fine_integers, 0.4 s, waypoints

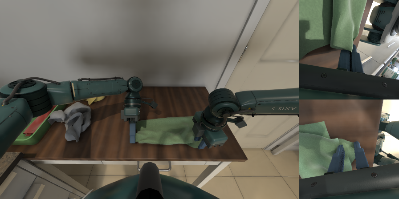R 337 -189 864, 1 0 -100, -98 -18 -1, 21. L 346 64 870, -73 -1 -69, -69 -1 73, 2. Base. Head 0 42. Camera 113 0 1284, 74 0 -67, 0 -100 0
33691,-18898,86353,-24081,20074,-120,2115,34590,6426,86985,17504,-17310,-7484,178,0,0,0,2,7318

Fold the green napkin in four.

33760,-18899,85950,-24129,20103,6,1242,34629,6397,86985,17498,-17304,-7495,286,-7,-13,-1,2,7322
